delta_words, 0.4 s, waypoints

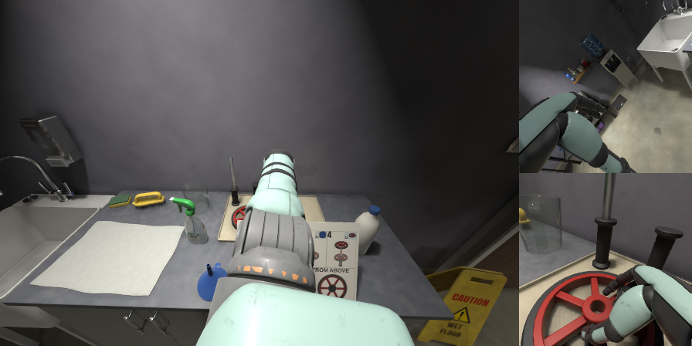R -53 665 614, -60 79 -14, -23 0 97, 34, tips 13 7 105, 13 71 106, 5 37 63. L -429 42 -458, 0 100 0, 99 0 -17, 81, tips 13 10 103, 18 -89 104, 3 -90 105. Base. Head -80 33. Camera 700, 0 55 83, 100 0 0

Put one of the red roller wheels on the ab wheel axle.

R down 4 tipaway 0 close 5t500504500i500497500m500500500 L right 0 tipaway 0 B500500500 E500500
